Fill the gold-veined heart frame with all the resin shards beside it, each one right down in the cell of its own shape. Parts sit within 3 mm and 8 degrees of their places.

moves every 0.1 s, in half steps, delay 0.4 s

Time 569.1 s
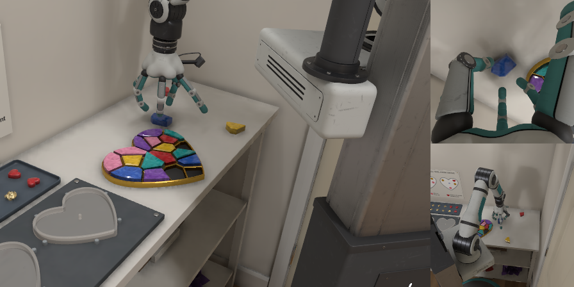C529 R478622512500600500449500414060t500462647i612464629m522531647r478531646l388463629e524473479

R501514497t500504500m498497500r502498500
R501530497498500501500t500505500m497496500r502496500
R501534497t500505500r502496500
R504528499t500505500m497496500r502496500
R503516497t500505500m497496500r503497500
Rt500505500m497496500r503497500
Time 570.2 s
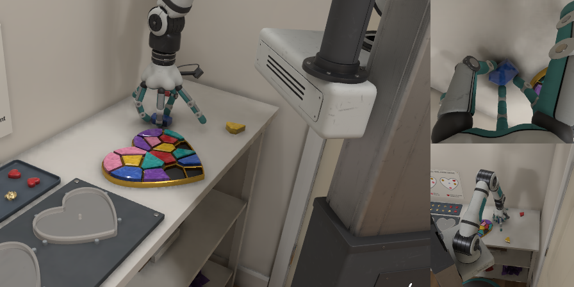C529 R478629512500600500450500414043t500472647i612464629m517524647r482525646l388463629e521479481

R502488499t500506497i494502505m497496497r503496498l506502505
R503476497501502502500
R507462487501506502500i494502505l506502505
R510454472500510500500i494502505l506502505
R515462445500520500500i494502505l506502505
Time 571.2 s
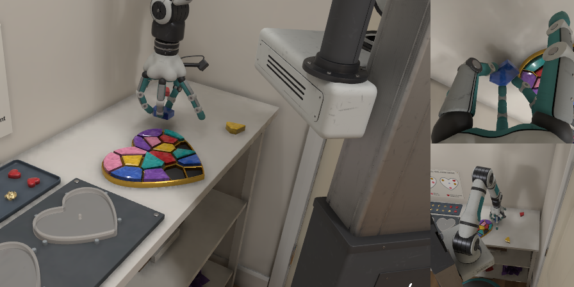C529 R481620501499600500437500422038t500475647i602467638m516522646r483523646l398467638e524468474

R531500403498534507500
R523500420497528509500i497501501
R522502428497524511500
R516502445497518509500
R512502463498512507500
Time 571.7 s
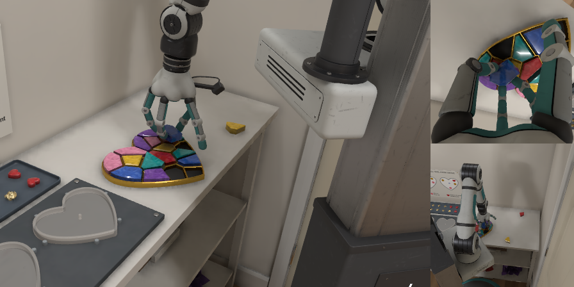C529 R489620472496600501415497448038t500475647i595469642m516522646r483523646l406470642e524461459

R507500481499508504500
R505500488499504503500
R505500494497502503500
hold
hold
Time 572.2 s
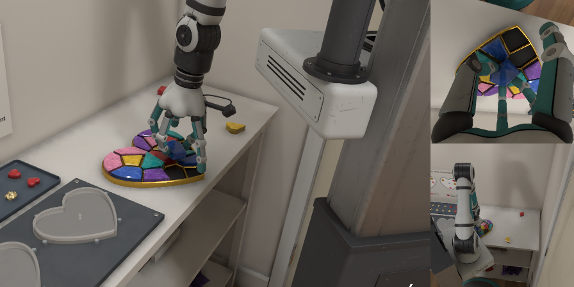C529 R492621459489599501408490462038t500475647i593470643m516522646r483523646l406470642e523459452

hold
hold
hold
hold
R504500499501500502500
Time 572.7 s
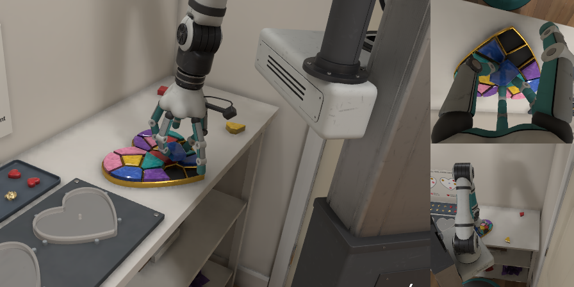C529 R492621459489599500408490463038t500475647i593470643m516522646r483523646l406470642e523459452

R504502499
hold
R504500501
Rm498496499l500500501
hold
R504500492500502500500
R506502486498506501500
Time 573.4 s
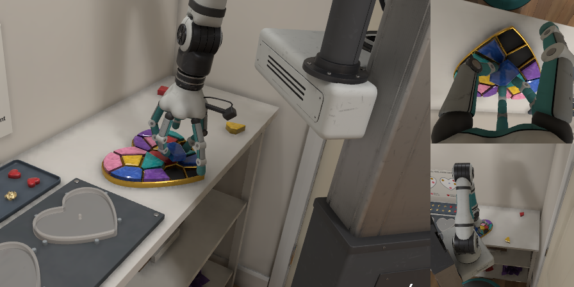C529 R493621459489599500408489463038t500475647i593470643m516522646r483523646l406470642e523459452

R509502482498506501500
R508502485
R504500492501502502500
hold
hold
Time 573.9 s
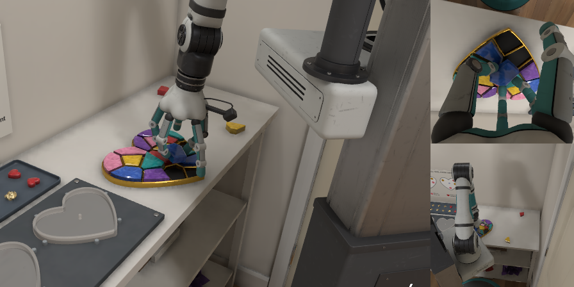C529 R493621457489599500407490466039t500475647i593470643m516522647r484524646l406470643e522460451

R505502494499502503500
R505502490499504503500
R506502486499506503500
R506502486
R509504487499504504500e496504493
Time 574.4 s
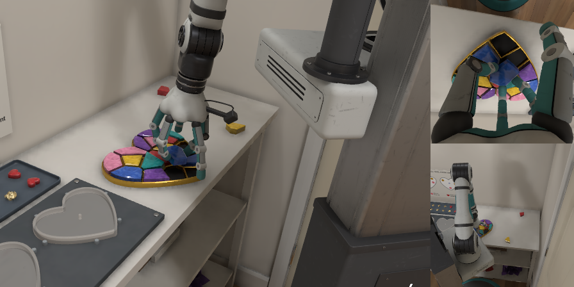C529 R493621455489599500406490467038t500475647i593470643m516522647r484524646l406470643e522460450

R510504486499506503500e488502495
R506510486499508503500
R507520483
R507514481501508502500
hold
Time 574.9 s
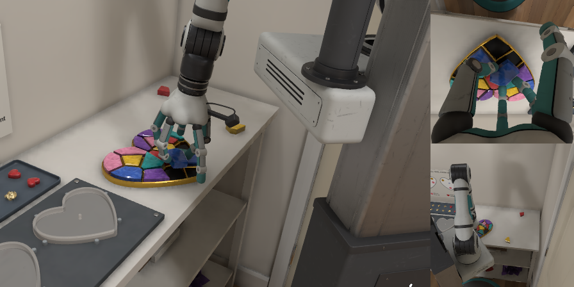C529 R494620452488599499405488470038t500475647i593470643m516522647r484524646l406470643e523458448

R506504492501504502500
hold
hold
R502504499500500500500
R502508499499502498500
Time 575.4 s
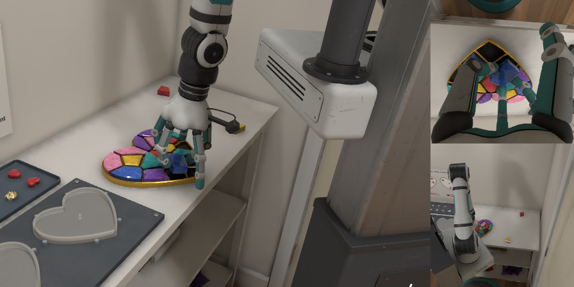C529 R495623450488599499404488475038t500475647i593470643m516522647r484524646l406470643e521460447

R502506499
R502502499
hold
hold
R504494499
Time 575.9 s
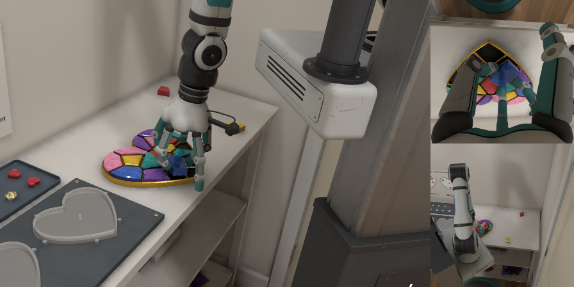C529 R495624450488599499404488475038t500475647i593470643m516522647r484524646l406470643e520461447

R504488499499498503500
R504486499498498507500
R504490501496500508500
R507494502495500506500t500505498m497496498r502495498l499500499
R506498500497498505500
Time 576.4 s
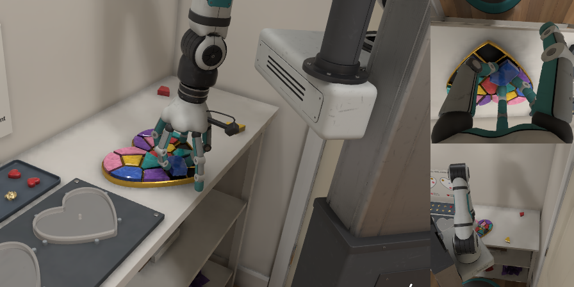C529 R495623449488599499404488475038t500475647i593470643m516522647r484524646l406470643e521461447

hold
Rl501500500
hold
hold
hold
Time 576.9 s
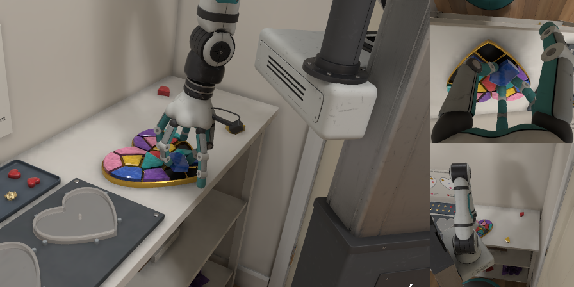C529 R495622450483598496405482474038t500475647i593470643m516522647r483523646l406470643e522459449

hold
R500498500
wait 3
R504506499498500501500
R504514501
R503518501498500501500
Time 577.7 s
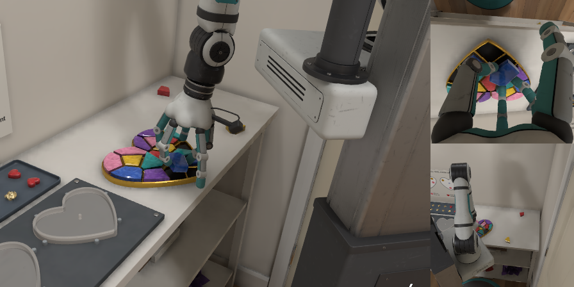C529 R495622450483598496405482475038t500475647i593470643m516522647r483523646l407470643e522459449

R500518500
R502512499
hold
hold
Rt500504499m499497499r502497499
R504498499500498500500t500501500m499499500r501499500
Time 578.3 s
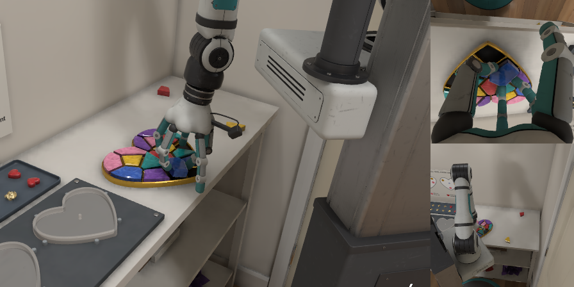C529 R495626450483598495405482475038t500475647i593470643m516522646r483523646l407470643e519463450

Rt500499500m500501500r500501500
Rm500501500r499501500
Rm501501500
Rt500499500m501501500r499501500
Rt500497500m502502500r498502500
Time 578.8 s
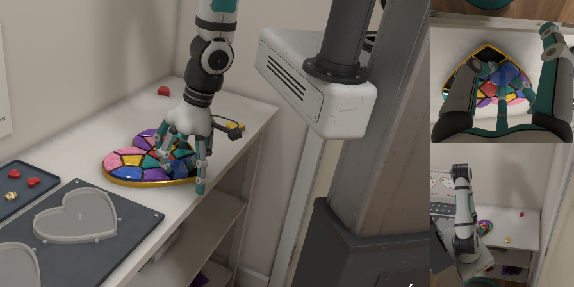C529 R495626450483598495405482474040t500473647i593470643m516523647r483524647l407470643e519463450

Rt500492500i507498496m504505500r496505500l493498496
R502498499i513496492r496505500l487496492
R502496499i515495491r498503500l485495490
R506490505501500497500t500498500i513496491l488496491
R507484510503498495500i508497493l492497493
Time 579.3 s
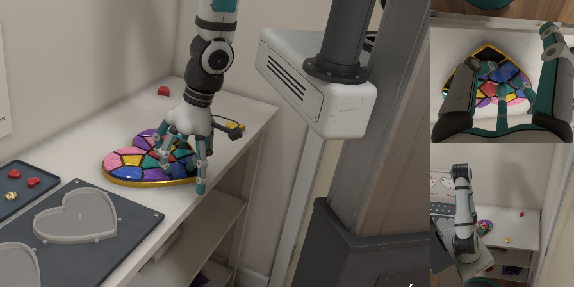C529 R495626450483598495405482474047t500470647i594470642m518525647r481526647l406469643e519463450

R508486512503496495500i504498496
R510490512501496497500i502499498l497499497
R510492512501496497500i504499496
R510492512501496497500i504499496
R508494512501496497500
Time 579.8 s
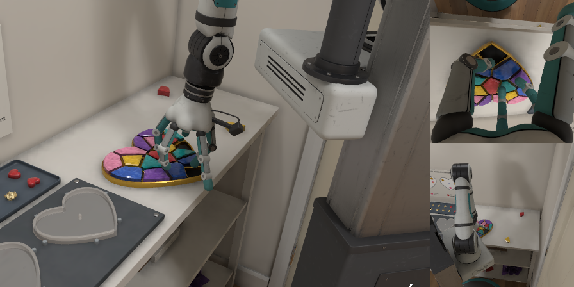C529 R496624451485599496405485472055t500465647i610465632m520529647r479529647l389464631e521461450

R510494512501496497500i503499497l499500500
R509492510501498497500i502499498
R509492510501498496500
R508492512501496496500i503499497
R508492512501496496500
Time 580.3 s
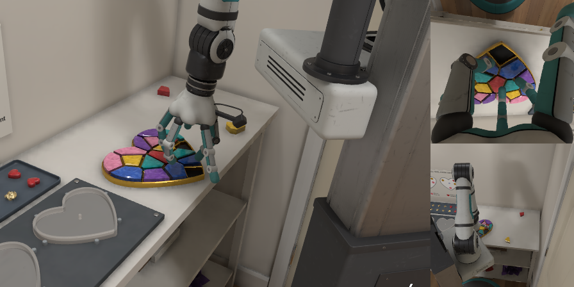C529 R498622455488599496406487469055t500465647i610464632m520529647r479529647l387463629e523459452

R508494512501496496500
R511494515503496495500
R516496524503494495500e506498513
R518498530503492495500
R526494536503490495500
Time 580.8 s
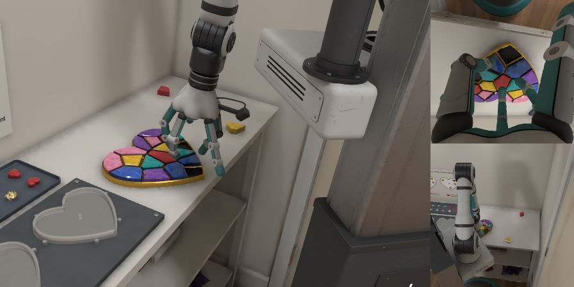C529 R500620458490599497407489466055t500465647i611464631m520529647r479529647l387463629e525458454

R525484540503488495500
R527494540502488493500
R524498537504490492500
R524500537503492495500
R540500563503484495500
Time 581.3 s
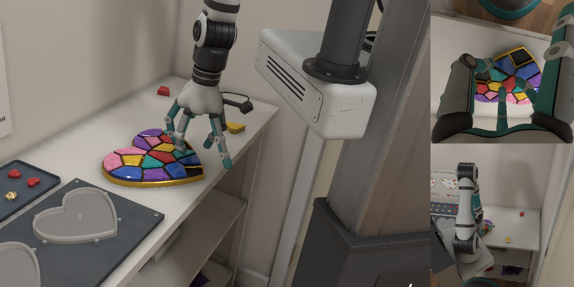C529 R503619465493600498409493459055t500465647i612464630m521529647r479529647l387463629e528457458

R558500601503474495500
R569502621503468497500
R572504624501468497500
R566506612501470497500
R557510597502472499500
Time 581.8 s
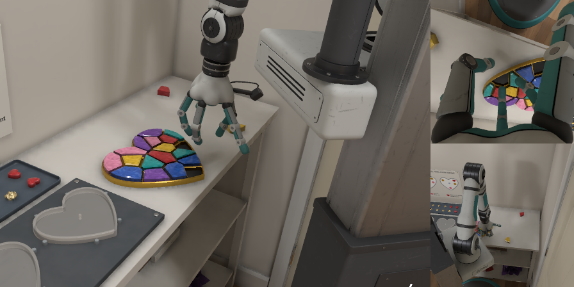C529 R513619481499600500416499447055t500465647i612464630m521529647r479529647l387463629e533457469

R540508569502478499500
R526506542502486499500
R513502521
hold
hold
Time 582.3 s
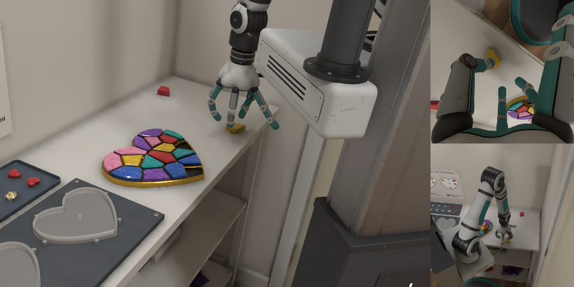C529 R528621509499600500432499427055t500465647i612464630m521529647r479529647l387463629e545461487

hold
R501514497t500504500i501499499m498497500r502498500
R501530497t500506500m497495500r503496500
R501534497t500506500
R502528499t500506500i501500499m497495500r503496500
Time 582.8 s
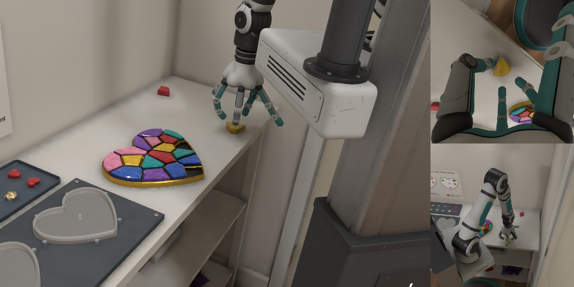C529 R529622512500600500434500425055t500465647i612464630m521529647r479529647l387463629e546461488

R504516499t500506500m496495500r503496500
Rt500506500m496495500r503496500
Rt500506500m496495500r503496500
Rt500501499m499499499r503496500
Rr501498500
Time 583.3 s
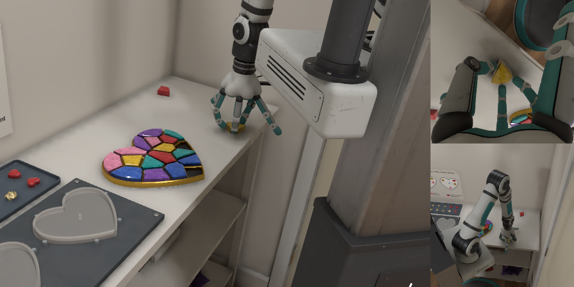C529 R529629512500600500434500425041t500473647i612464630m517523647r482524647l387463629e543467492

Rt500506497i501500499m497495497r502498498l501500501
R502496499t500509497i498501502m495493497r503497498l504501504
R501488497i496501504m496494498r502497498l506502506
R499478496t500506498i495501504l507502506
R492462488500508500500
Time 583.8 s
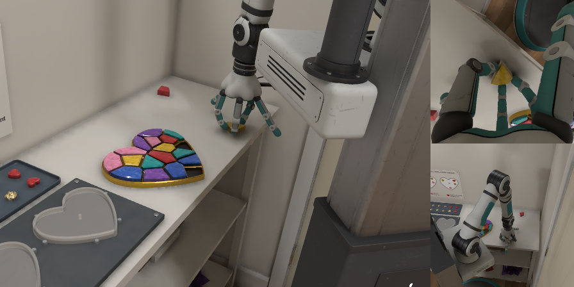C529 R529629512500600500434500425036t500475647i611464631m515521647r484521647l387463629e543467492

R481454472498518501500i496501503m497493497r503497498l503501502
R459462448499536503500t500506497i496502503l501500501
R441478430499552504500t500507497i495502503r503496498
R441492432498550507500i496502503m496493497l499500499
R453498441497540509500i495502503
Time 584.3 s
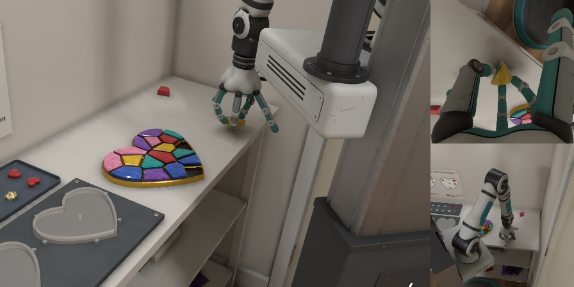C529 R527622509500600500429500429035t500476647i605466636m514521647r484521646l397466638e544461487

R459500448497534509500i494502503
R459500450499532509500
R466502456499528509500i496501502r503497498l497499498
R474502468496522508500
R480500477496518508500
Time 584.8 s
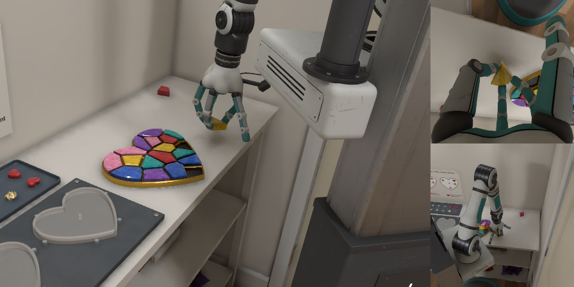C529 R513620492494600500407494463034t500476647i598469641m515521647r484521646l401468640e536459476

R481500479498516507500
R482502476498516507500
R482502476498518507500
R485502478498518507500
R484502476498518507500
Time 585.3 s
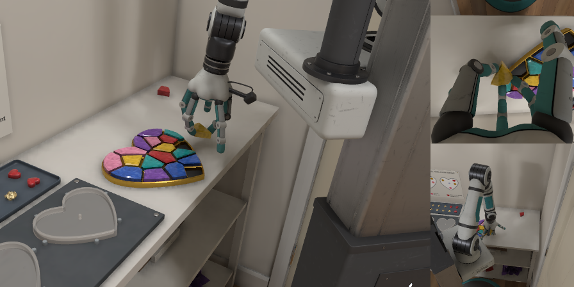C529 R505621484488599500402488483034t500476647i594470643m515521647r485521646l398467639e532459471

R482504474496518508500
R483504478498516507500
R492500488
hold
hold
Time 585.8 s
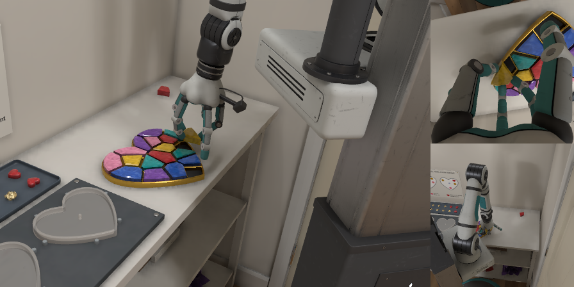C529 R500622477484599499401484499034t500476647i594470643m515521647r485521646l398467639e528460467

hold
R503506501
R503514503
R503518501
R502518499
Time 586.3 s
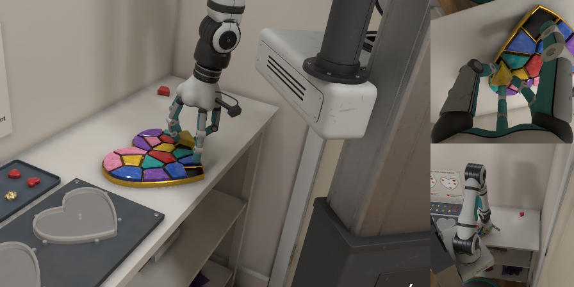C529 R498622476482598500402482503034t500476647i594470643m515521647r485521646l398467639e528461466

R502512499
Rm497492497r503497499
hold
hold
hold
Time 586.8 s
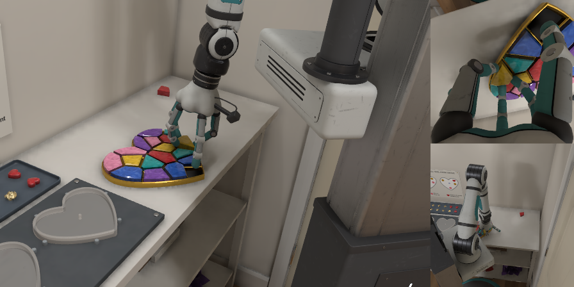C529 R498627477482598500402482503034t500476647i594470643m515521647r485521646l398467639e525464468

hold
R503496497
hold
R501498497
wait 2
Rt500505498m497494498r502498499
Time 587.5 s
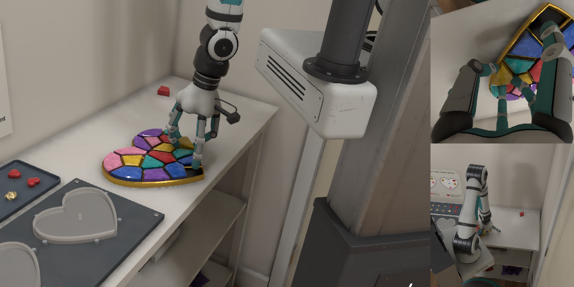C529 R498626476482598500402482503034t500476647i594470643m515521647r485521646l398467639e525464468

Rt500502499m499498499r501499499
Rt500499500m500501500r500501500
Rr499501500
Rt500499500m501501500
Rr499501500
Rt500497500m502502500r498503500
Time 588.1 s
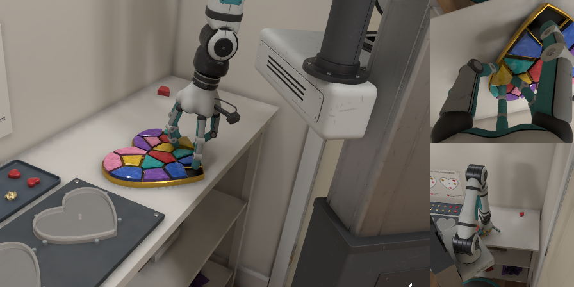C529 R498626476482598500402482503036t500475647i594470643m516521648r485522646l398467639e525464468

Rt500493499i506498496m503504499r497505500l496499497
R504496499t500494499i511496493r497503500l494498495
Ri512496492m502502499l492497493
R503490501499500498500t500499500i510497493r499500500l493498494
R499486504501498496500i508497494r500499500l493498494
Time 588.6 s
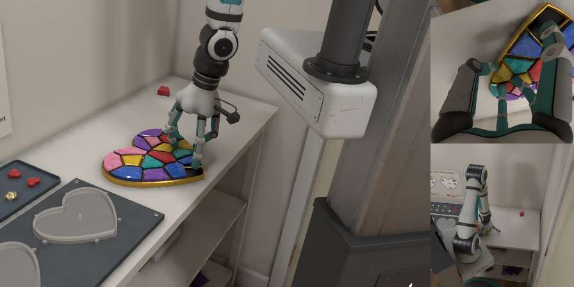C529 R498626476482598500402482503042t500472647i594469642m517524647r483525646l397467638e525464468

R499484509501498496500i507498495l494498495
R499490509i505498496
R500494506499500498500
hold
hold
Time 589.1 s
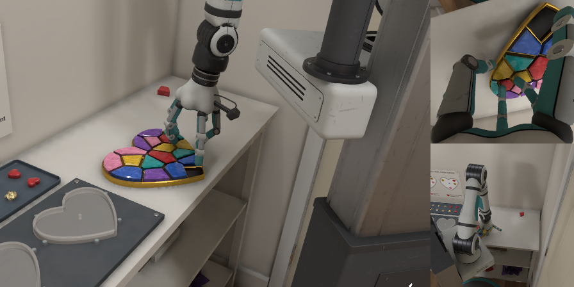C529 R498624477484599500401484502048t500468647i610464631m519525646r481526646l389464631e526462467

hold
R501496504499498498500t500503500m498498500r502498500
R499494509t500503499l499500499
R498494513501498497500t500506498i497501502m497496499r503496499l502501502
R500494513501498496500t500500501i501500499m500501500r500501500l498499498
